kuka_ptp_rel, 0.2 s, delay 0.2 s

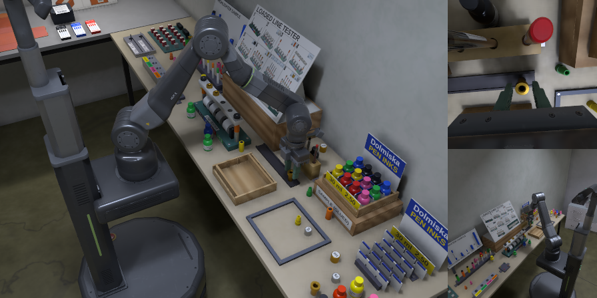R joints 27 46 78 0 55 -26, 519 -303 47, 0 0 -100, 0 -100 0, 37. Torso joints 404. Base. Camera -170 -1174 1088, 33 68 -65, 89 -45 -1

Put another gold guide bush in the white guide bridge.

PTP_REL {A1 0.04, A2 -0.35, A3 -0.14, A4 0.00, A5 0.48, A6 -0.04}
GRIP(19.1)
